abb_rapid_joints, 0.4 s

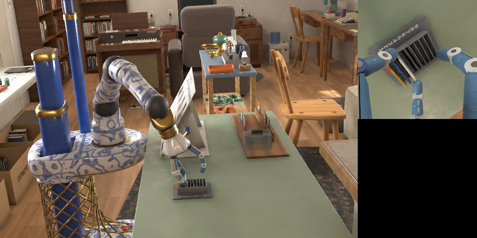R joints 76 47 11 63 12 62 -9, 348 -562 65, 35 -4 -93, 39 -90 19, 66, tips 0 -41 147, 36 21 147, -36 21 147. Torso joints 402. Base. Camera 212 -1922 721, 8 94 -32, 99 -10 -6
MoveAbsJ [75.8,46.6,10.9,62.6,11.9,61.9,-9.1], vmax, fine, tool0;
g_MoveTo 66.4;
Set_thumb [0.0,-41.4,146.7];
Set_index [35.6,20.5,146.8];
Set_middle [-35.5,20.7,146.9];
Set_torso [402.5];
Set_base [0.0,0.0,0.0];

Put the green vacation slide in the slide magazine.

MoveAbsJ [71.5,41.0,10.7,66.2,11.7,62.9,-4.2], vmax, fine, tool0;
g_MoveTo 67.0;
Set_thumb [0.0,-41.8,146.7];
Set_index [35.5,21.1,146.8];
Set_middle [-35.8,21.0,146.9];
Set_base [0.1,-0.2,0.0];
